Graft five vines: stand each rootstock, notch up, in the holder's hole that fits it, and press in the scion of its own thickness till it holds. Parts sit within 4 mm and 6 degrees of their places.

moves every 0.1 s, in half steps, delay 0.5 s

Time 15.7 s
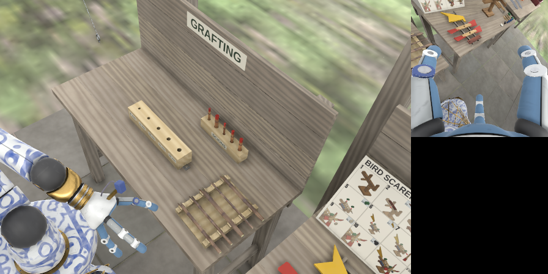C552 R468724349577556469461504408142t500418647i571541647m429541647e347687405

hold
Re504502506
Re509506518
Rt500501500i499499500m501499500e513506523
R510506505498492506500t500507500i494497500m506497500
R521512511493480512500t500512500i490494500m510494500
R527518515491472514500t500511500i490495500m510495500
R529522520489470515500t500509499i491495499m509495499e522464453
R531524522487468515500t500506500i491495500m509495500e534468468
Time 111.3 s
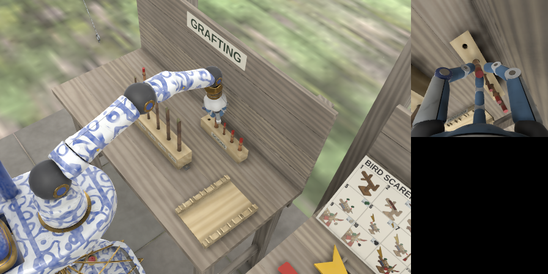C552 R526798514515598515592492461019t500482646i515509647m485509647e460713452

R500492500t500519489i476487483m523487483
R500476500t500518490i477487484
R500458500
R500444500
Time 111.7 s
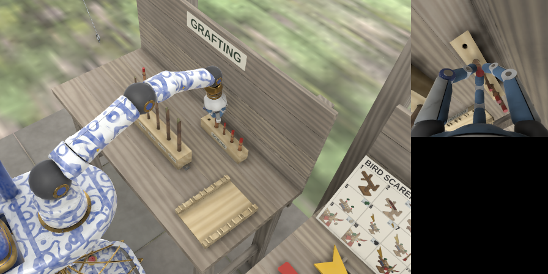C552 R526798514515598515592492461013t500486647i512507648m488507648e460713452

R500440500
R500446500
R500464500
R500486500
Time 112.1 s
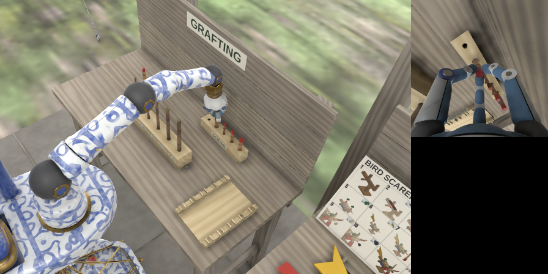C552 R526796514515598515592492461010t500487646i511506646m489507646e460712452

R500496500
hold
hold
R496472496
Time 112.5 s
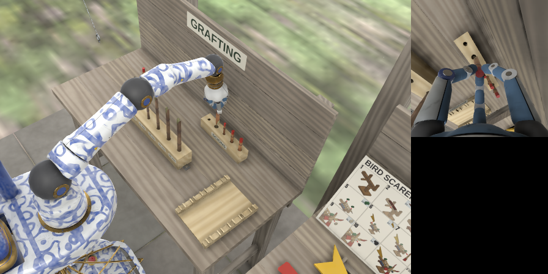C552 R526783514515598515592492462010t500487646i511506646m489507646e459707450

R491444489
R477426477500504500500
R464422466500506502500
R454418458500506504500
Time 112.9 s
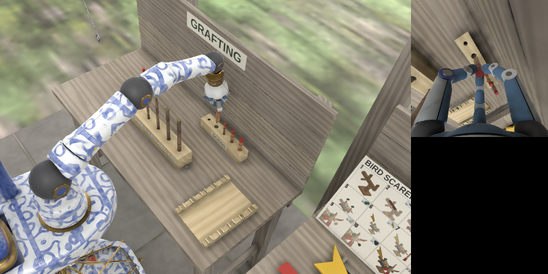C552 R526782514515598515592492462010t500487646i511506646m489507646e458706450

R448416453500506504500e460414452
R446418451500506504500
R449420449498506504500m521486484
R447420449498506504500
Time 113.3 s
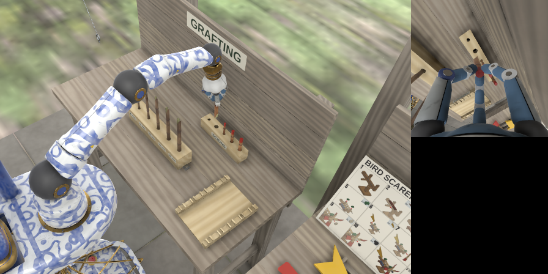C552 R522769511515598515591492460010t500487646i511506646m489507646e455697448

R447424449498506504500
R445438445498506504500
R445456445
R447476449500502502500
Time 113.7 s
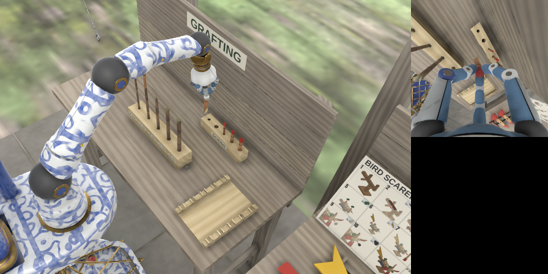C552 R511751500514598515589494456010t500487646i511506646m489507646e446678437

R454490458
R464498466
R475502475
R487502487
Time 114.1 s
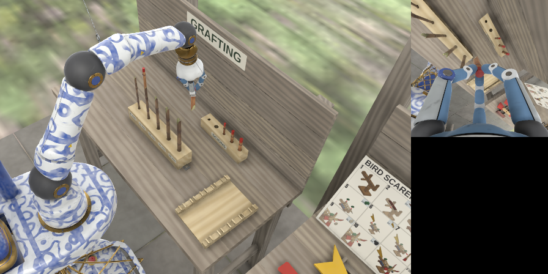C552 R499736489513598514588495452010t500487646i511506646m489506646e434664426

R496502496
hold
hold
hold
